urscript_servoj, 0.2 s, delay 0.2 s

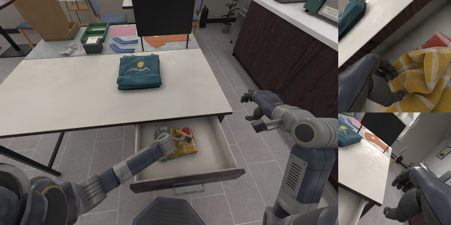R joints 63 24 -45 128 35 -82 -5, 469 -254 1021, 40 7 -91, 90 15 40, 52, tips 15 13 124, 21 80 126, 4 80 125, -13 81 122, -27 83 109. L joints 28 19 -80 82 -19 -69 70, 476 53 711, 6 1 -100, -97 -21 -7, 32, tips 15 -23 124, 21 -71 126, 4 -71 125, -12 -70 122, -28 -73 109. Torso joints 576. Base. Head 5 52. Camera 108 6 1430, 61 5 -79, 9 -100 0
servoj([1.1060, 0.4186, -0.7794, 2.2403, 0.6120, -1.4289, -0.0848]) # right
rq_move(118) # right
set_thumb([0.015, 0.013, 0.124]) # right
set_index([0.021, 0.080, 0.126]) # right
set_middle([0.004, 0.080, 0.125]) # right
set_ring([-0.013, 0.081, 0.122]) # right
set_little([-0.027, 0.083, 0.109]) # right
servoj([0.4974, 0.3378, -1.3883, 1.4349, -0.3319, -1.1966, 1.2252]) # left
rq_move(169) # left
set_thumb([0.015, -0.023, 0.124]) # left
set_index([0.021, -0.071, 0.126]) # left
set_middle([0.004, -0.071, 0.125]) # left
set_ring([-0.012, -0.070, 0.122]) # left
set_little([-0.028, -0.073, 0.109]) # left
set_torso([0.576])
set_base([0.000, 0.000, 0.0000])
set_head([0.0873, 0.9066])

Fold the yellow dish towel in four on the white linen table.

rq_move(117) # right
set_index([0.021, 0.081, 0.126]) # right
set_middle([0.004, 0.081, 0.125]) # right
set_little([-0.027, 0.084, 0.109]) # right
servoj([0.4856, 0.3491, -1.3788, 1.4290, -0.3216, -1.1968, 1.2253]) # left
rq_move(255) # left
set_thumb([0.017, -0.047, 0.118]) # left
set_index([0.020, -0.057, 0.122]) # left
set_middle([0.004, -0.063, 0.123]) # left
set_ring([-0.012, -0.062, 0.122]) # left
set_little([-0.027, -0.064, 0.109]) # left
set_base([0.000, 0.000, 0.0001])
